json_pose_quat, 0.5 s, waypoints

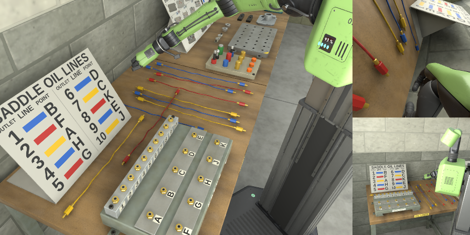R 327 -730 43, 21 -67 -71, 94 34 -4, 14, tips 17 26 107, 17 68 108, 6 44 74, -10 40 66. Base. Camera 770 314 706, -41 -64 -65, -85 52 3
{"arm": {"position": [0.327, -0.730, 0.043], "rotation": [0.297, 0.527, 0.762, -0.234], "gripper": 0.014, "thumb": [0.017, 0.026, 0.107], "index": [0.017, 0.068, 0.108], "middle": [0.006, 0.044, 0.074], "ring": [-0.010, 0.040, 0.066]}, "base": [0.000, 0.000, 0.000]}

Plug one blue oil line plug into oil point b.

{"arm": {"position": [0.256, -0.758, 0.040], "rotation": [0.298, 0.504, 0.790, -0.184]}}
